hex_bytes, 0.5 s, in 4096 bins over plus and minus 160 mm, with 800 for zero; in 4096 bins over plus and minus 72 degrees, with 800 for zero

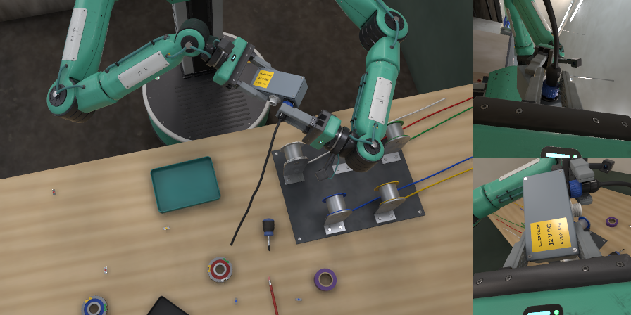R 93 1099 604, 85 37 -38, -42 5 -90, 60. L 126 1078 524, -89 -17 42, 14 -98 -11, 24. Base. Camera 1519, 2 93 36, 100 -2 0

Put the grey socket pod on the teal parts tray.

8037FB80180080B7F98C47FA8108003BB7FF80ADFB800800800
